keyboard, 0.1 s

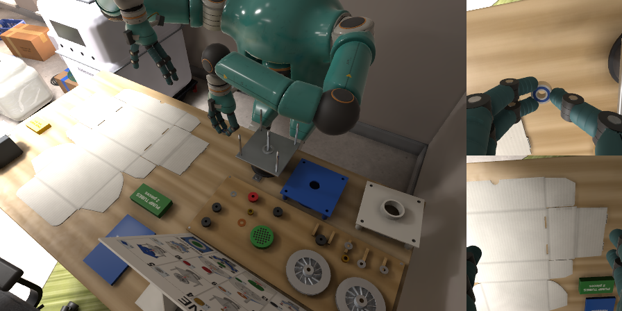R -263 449 709, 0 100 0, 83 0 -56, 126, tips 0 -75 146, 12 74 147, -12 74 147. L -65 596 603, 0 100 0, 70 0 -72, 11, tips 0 14 145, 12 -14 147, -12 -13 146. Base. Camera 1406, -5 77 64, 100 7 0

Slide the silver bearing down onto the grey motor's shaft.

L> d6 r21 s3 q1 x11
